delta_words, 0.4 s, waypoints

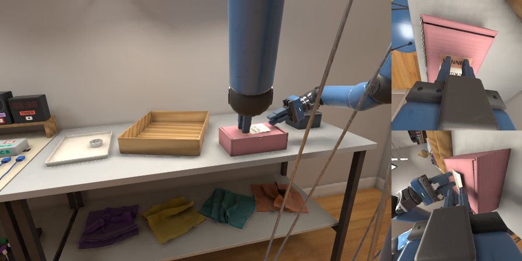R 296 277 876, -91 37 -17, 37 93 7, 14. L 178 298 849, -2 99 10, -22 -11 97, 30. Base. Camera 1121, -1 34 94, 100 3 0

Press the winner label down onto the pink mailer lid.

R right 88 up 37 away 6 cw 22 L right 10 up 13 away 2 tipaway 0 open 1 B500500500
